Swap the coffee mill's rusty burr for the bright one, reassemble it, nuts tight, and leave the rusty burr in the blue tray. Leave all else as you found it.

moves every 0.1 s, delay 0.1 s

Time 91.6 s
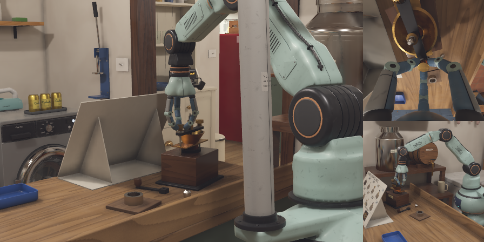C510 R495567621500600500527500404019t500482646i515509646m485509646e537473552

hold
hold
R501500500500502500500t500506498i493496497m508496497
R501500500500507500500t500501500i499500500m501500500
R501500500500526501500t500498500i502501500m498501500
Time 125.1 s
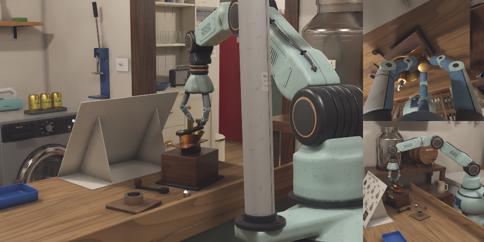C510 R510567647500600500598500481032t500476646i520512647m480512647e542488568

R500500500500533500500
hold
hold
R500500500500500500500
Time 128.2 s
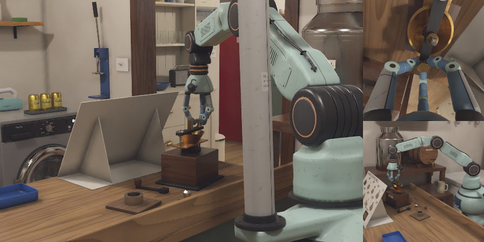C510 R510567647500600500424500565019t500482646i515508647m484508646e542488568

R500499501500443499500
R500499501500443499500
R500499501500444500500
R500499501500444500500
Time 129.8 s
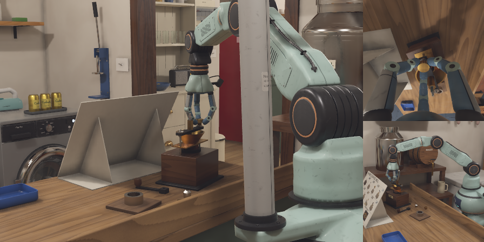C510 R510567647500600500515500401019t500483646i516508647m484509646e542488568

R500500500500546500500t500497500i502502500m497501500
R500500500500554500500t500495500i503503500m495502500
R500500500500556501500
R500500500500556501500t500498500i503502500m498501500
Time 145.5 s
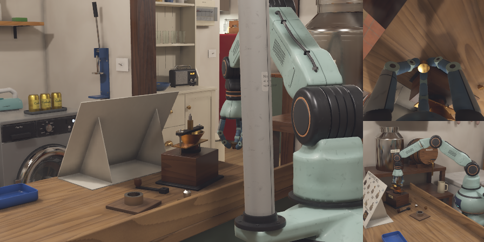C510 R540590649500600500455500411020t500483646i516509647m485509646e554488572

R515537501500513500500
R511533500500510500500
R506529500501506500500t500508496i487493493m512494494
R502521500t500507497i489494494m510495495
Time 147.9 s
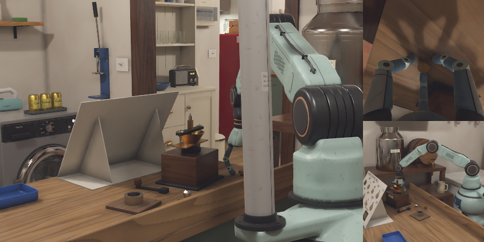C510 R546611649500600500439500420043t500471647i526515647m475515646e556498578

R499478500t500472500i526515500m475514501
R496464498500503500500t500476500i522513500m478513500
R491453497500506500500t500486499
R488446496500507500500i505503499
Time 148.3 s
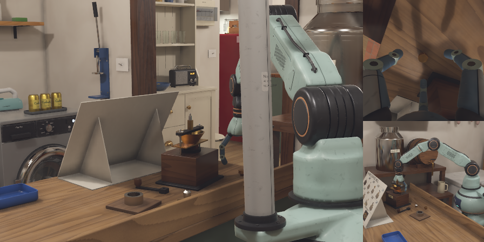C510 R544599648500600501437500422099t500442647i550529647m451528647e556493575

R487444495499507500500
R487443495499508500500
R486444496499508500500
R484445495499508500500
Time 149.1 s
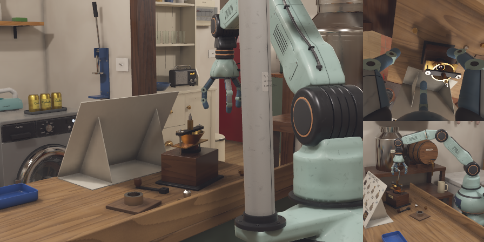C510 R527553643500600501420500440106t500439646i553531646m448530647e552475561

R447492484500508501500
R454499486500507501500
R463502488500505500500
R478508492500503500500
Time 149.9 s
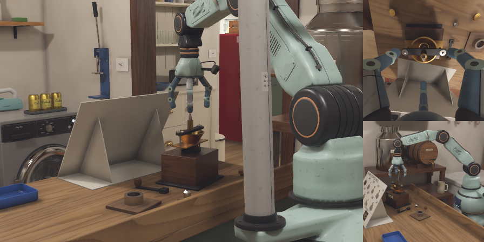C510 R502554634500600500413500451106t500439646i553531646m447530647e540476557

hold
R500507500
R500514500
R500520500
R500524500499501501500
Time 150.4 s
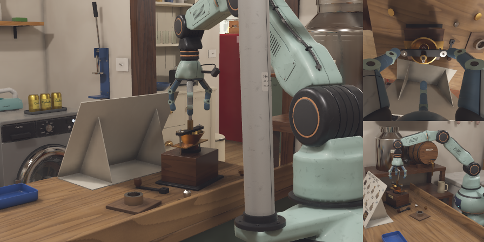C510 R502557634500600500413500451106t500439646i553531646m447530647e540476558

R499526500
R499526500500500500500
R500525500
R500523500
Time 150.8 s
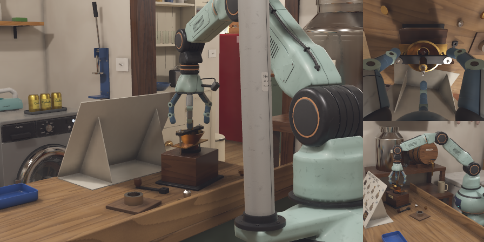C510 R502568634500600499413499451106t500439646i553531646m447530647e539479560

R500519500
R500513500
R500506500
hold
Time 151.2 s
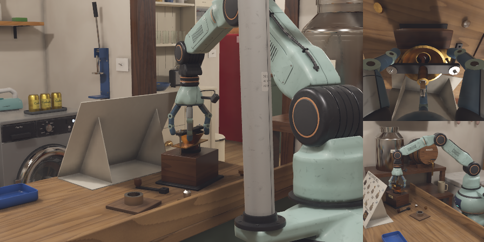C510 R502576634500600500413500451106t500439646i553531646m447530647e538482562

hold
hold
Rt500515500i489493500m510494500
hold
Ri489494500m510494500
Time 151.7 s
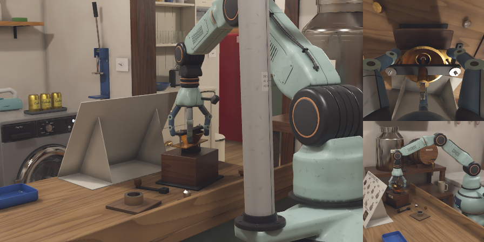C510 R502576634500600500413500451100t500443647i550529646m450529647e538482562

Rt500495500i499500500m501500500
Rt500498500i497498500m503498500
Rt500504499i492495499m508495499
R500499500t500514498i484491497m516491497
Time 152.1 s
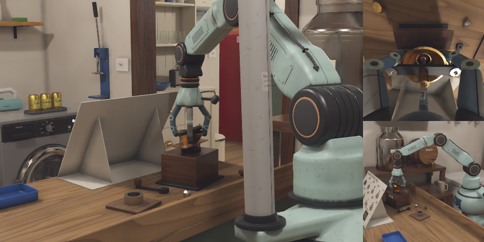C510 R502576634500600500413500451084t500448647i542524646m457525647e538482562

R500496500t500514498i485491497m514492497
R500493500t500514499m513492498
R500492500
R500494500t500512499
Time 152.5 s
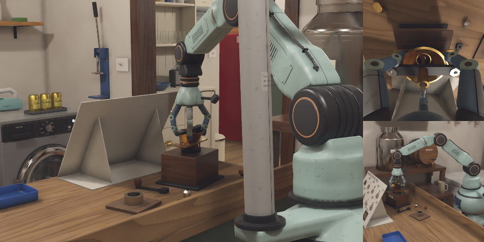C510 R502575634500600500413500451076t500452646i539523646m461523646e538481561

R500495500t500511499
hold
Ri488491498m512492498
hold
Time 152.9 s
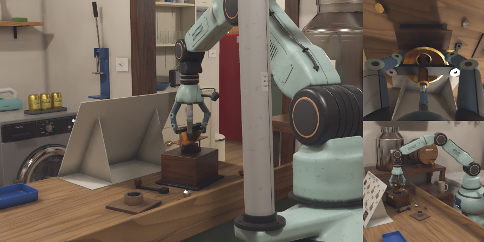C510 R502574634500600500413500451076t500452646i539523646m461523646e538481561

R500494499t500510499m511493498
R500486499
R500478500
R500471500
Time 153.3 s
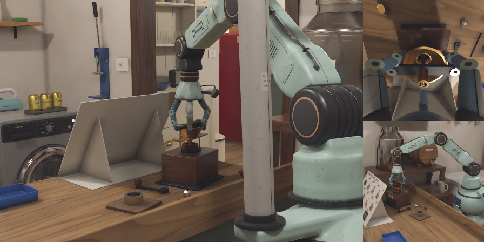C510 R502570634500600500413500451076t500452646i539523646m461523647e539480560

R500467500
R500467499
R501468499
R501467499
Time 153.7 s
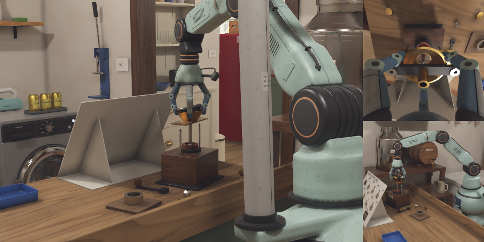C510 R502557634500600500413500451077t500452646i539523646m462523647e540477558

R506469496
R514474492
R522481487
R527488484
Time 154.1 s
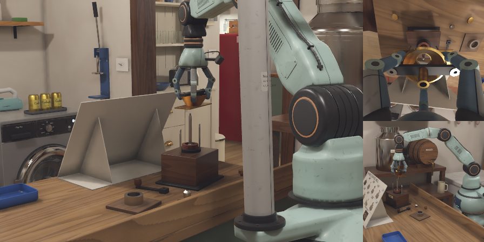C510 R506545632499600500413500451077t500452646i539523646m461523647e543472555

R527501484
R523518486
R519531488
R518537490
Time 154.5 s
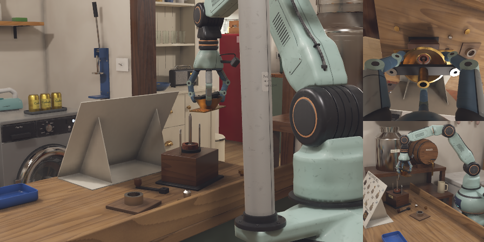C510 R517550625499600500413499451077t500452646i539523646m462523647e549465548

R518539489500500500500
R518541489
R518540489
R517540489500499501500
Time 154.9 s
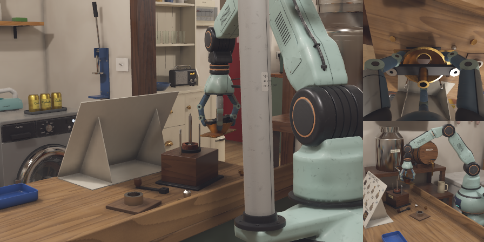C510 R525568621499600500413499451077t500452646i539523646m462523647e551464548

R518540489
R518540488
R518540488
R518540489
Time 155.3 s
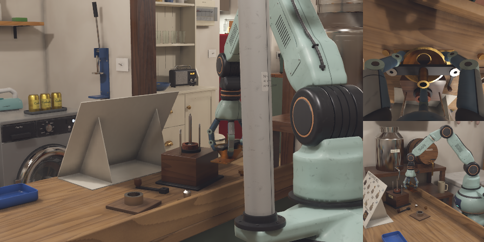C510 R533586616498600500413498451076t500452646i539523646m462523647e552467552

R515537491
R510534494
R505527497
R502519498
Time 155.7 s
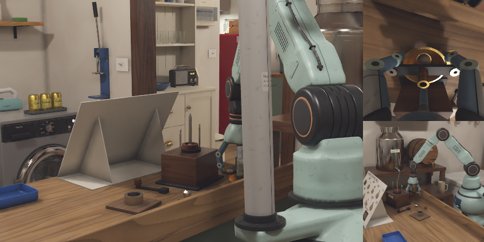C510 R538603613498600500413498451077t500452646i539523646m462523647e553472558

R500510499
hold
R500500500
hold
Rt500509499i489493498m510493498
R500501500t500505499i494496499m505496499
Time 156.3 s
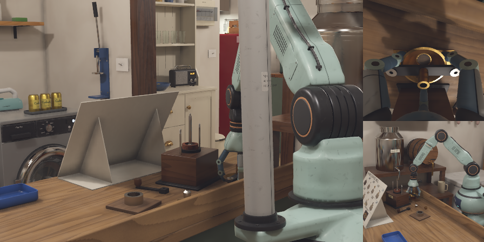C510 R539607612499600500413499451076t500452646i539523646m462523646e552475561

Rt500499500i500499500m500500501
Rt500497500i502501500m498501500
Rt500496500i504502500m496502500
Rt500490500i510506500m489506499
Rt500488500i513507500m487507500
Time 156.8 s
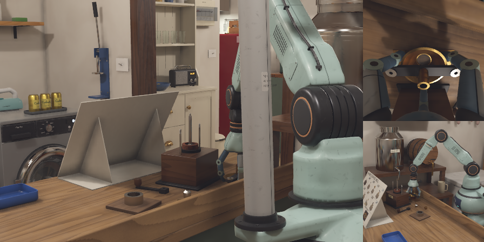C510 R539607612498600500413499451081t500449646i541524646m460524647e552475561

Rt500492500i509505500
hold
hold
hold
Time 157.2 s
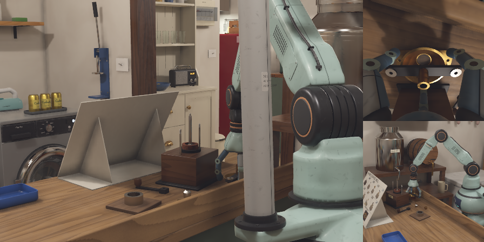C510 R539607612498600500413499451106t500439646i552530647m447531647e552475561

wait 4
R500490500
R500480500
R500472500
R499468500
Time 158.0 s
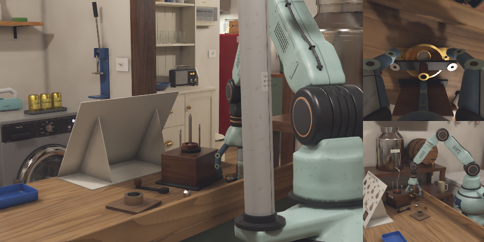C510 R539602612498600500413499451106t500439646i552530647m447531647e553473559

R496461504498499502500
R491457508497498503500
R486454512496498505500
R483452514495497506500
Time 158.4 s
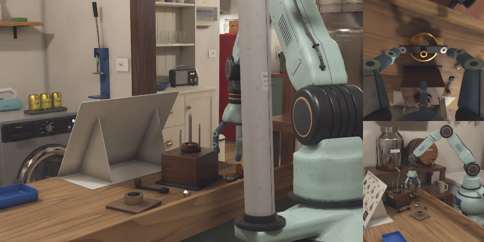C510 R536584615495600498414495449106t500439646i552530647m447531647e555466552

R481451516495497507500
R480452517495497507500
R479453518494497507500
R475458521494497508500
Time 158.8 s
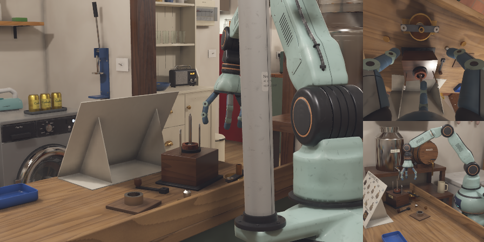C510 R527562622486598490418483446106t500439646i552530647m447531647e555465550

R468471526495497508500
R464485530495497508500
R465495528496497507500
R472502522497498505500
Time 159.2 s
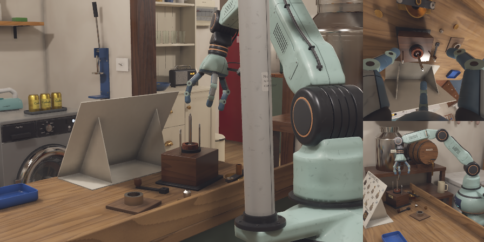C510 R513551632476595482423470444106t500439646i552530647m447531647e552474560

R483509513
R492513506499500502500
R498509502
R500504501
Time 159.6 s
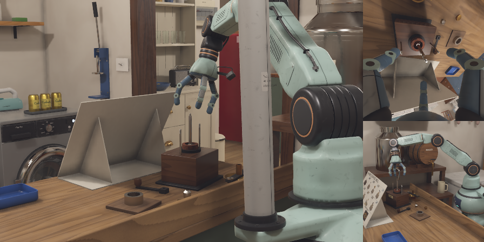C510 R506554637473594479425465444106t500439646i552530647m447531647e548484568

hold
hold
Rt500494501i491495500m509494500
Rt500497501i487492500m513492500
Rt500487498m512493500
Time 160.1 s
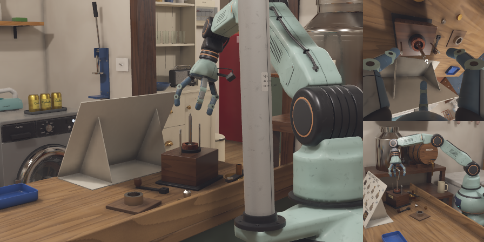C510 R506555637472594479425465444105t500437647i551529647m449530647e548484568

Rt500481494
Rt500481494
Rt500484494
Rt500489495
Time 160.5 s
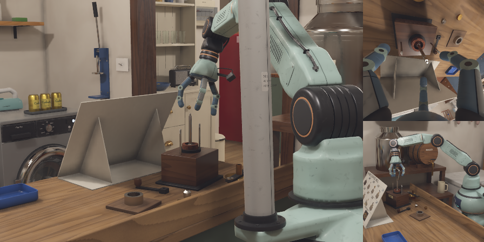C510 R506555637472594479425465444100t500417642i540523647m460523647e548484568

Rt500491496
Rt500493497
Rt500495498
Rt500495498
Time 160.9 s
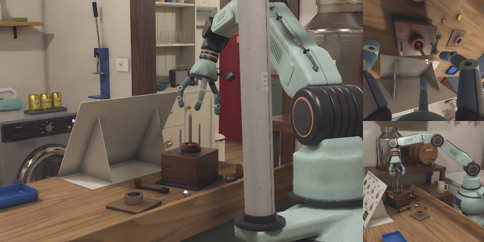C510 R506555637472594479425465444109t500404637i540523647m461523647e548484568

Rt500495498
R500501500t500495498
R500507500t500495497
R500515500501500500500t500494496
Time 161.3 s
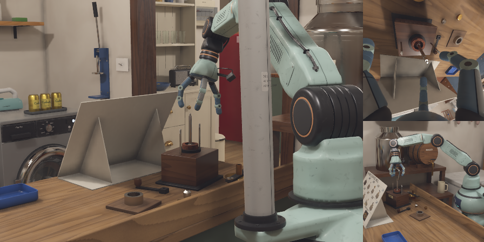C510 R506555637472594479425465444113t500398634i540523647m461523647e548484568

R499523500t500494496
R499528500t500495497
R500531500t500495497
R500532500t500495495
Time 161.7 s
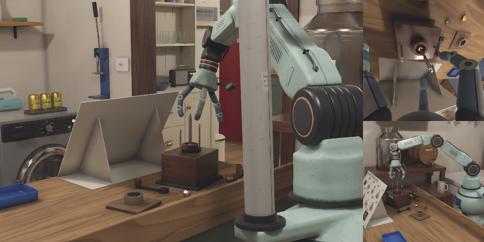C510 R506564637472594480425466444118t500390629i540523647m461523647e548486569

R500532500t500494494
R500531500
R500525500t500497497
R500520500t500500499
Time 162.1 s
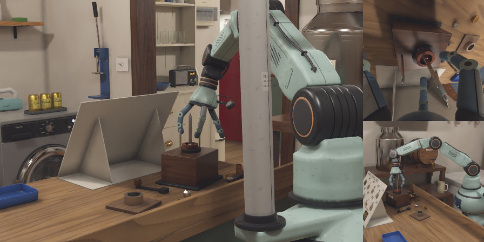C510 R506578637472594480425466444123t500383623i540523647m461523647e547490571

R500514500t500501501
R500510500t500502502
R500505500t500502502
Rt500502501
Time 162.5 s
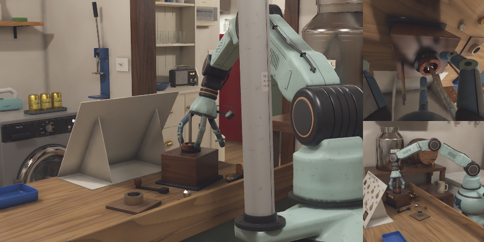C510 R506585637472594480425466444122t500384623i540523647m461523647e547493573

hold
Rt500501501
Rt500502501i491495500m508495500
Rt500502501i495497503m505497503
Ri495497502m505497502
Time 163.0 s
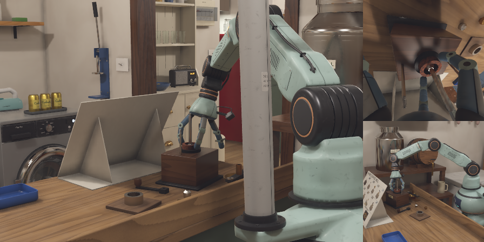C510 R506585637472594480425466444114t500387626i536520647m464521647e547493573

Ri494497502m505497502
Ri494497502m506497502
Ri494497502m506497502
Ri494497502m506497502
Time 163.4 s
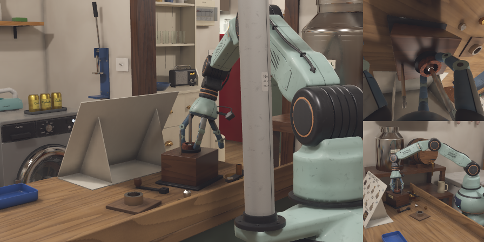C510 R506585637472594480425466444108t500388626i532518650m468518651e547493573

hold
Ri492497500m508496500
Ri491497500
hold
Rm508497499
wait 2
R500502500
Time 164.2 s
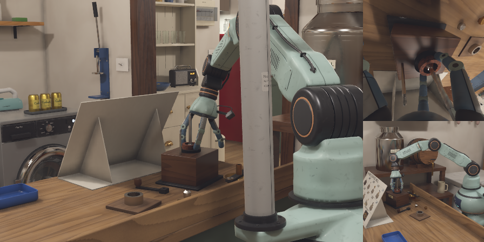C510 R506584637472594480425466444106t500388626i532517653m469517653e547493573

R499501500
hold
R499500500
R500499499
R500498499
R500497500
R500495500
